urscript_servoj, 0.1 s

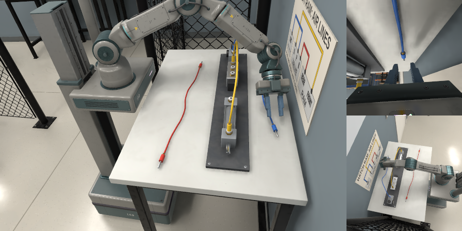R joints -11 61 -19 69 -38 50 -73, 732 -150 908, 13 -70 -70, 98 18 0, 31. Torso joints 548. Base. Camera 586 -910 1542, -23 73 -64, 97 21 -11
servoj([-0.1933, 1.0731, -0.3380, 1.2082, -0.6636, 0.8783, -1.2759])
rq_move(183)
set_torso([0.548])
set_base([0.000, 0.000, 0.0000])

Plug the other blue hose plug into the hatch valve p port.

servoj([-0.1805, 1.1221, -0.3528, 1.1839, -0.6559, 0.8482, -1.2714])
set_torso([0.549])
set_base([0.000, 0.000, 0.0003])
